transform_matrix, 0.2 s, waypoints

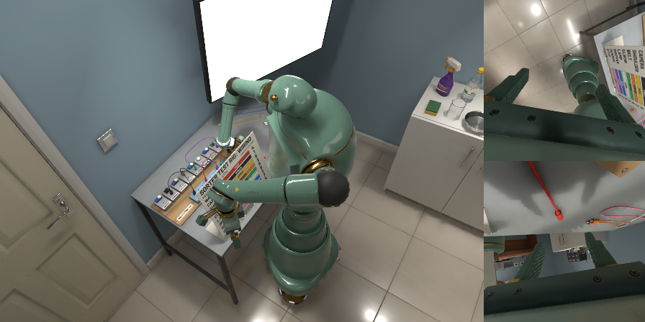R 114 -374 68, -81 14 -56, -17 -99 0, 66. L 378 287 500, 0 0 -100, 0 -100 0, 110. Base. Camera 402 839 1487, -10 -63 -77, -96 27 -10
right matrix: 0.553 -0.172 -0.815 0.114 -0.096 -0.985 0.143 -0.374 -0.827 -0.001 -0.562 0.068; gripper: 0.066
left matrix: 1.000 0.000 -0.002 0.378 0.000 -1.000 0.001 0.287 -0.002 -0.001 -1.000 0.500; gripper: 0.110
base: 0.000 0.000 0.000

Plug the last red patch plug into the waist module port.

right matrix: 0.560 -0.172 -0.810 0.113 -0.098 -0.985 0.141 -0.374 -0.822 0.000 -0.569 0.062
left matrix: 1.000 0.001 0.001 0.378 0.001 -1.000 0.000 0.288 0.001 0.000 -1.000 0.500
